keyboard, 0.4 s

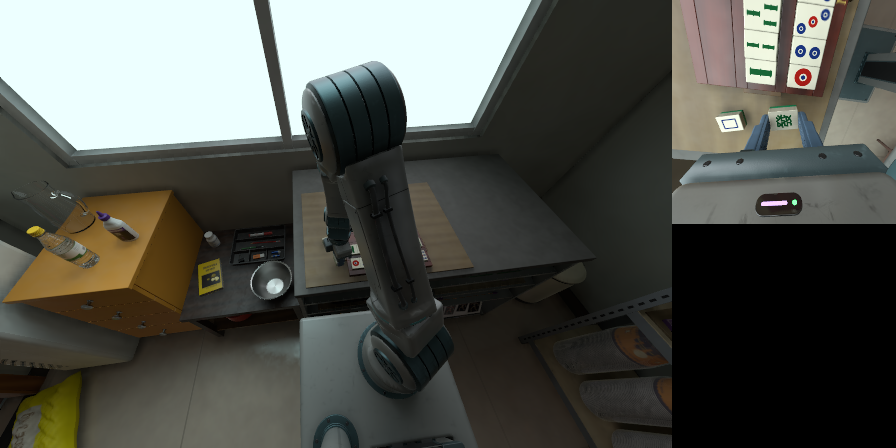R 8 678 378, -1 100 0, 33 0 -95, 39. Base. Camera 736, 0 79 61, 100 0 0

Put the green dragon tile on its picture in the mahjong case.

> d60 r19 w42 e4 x39
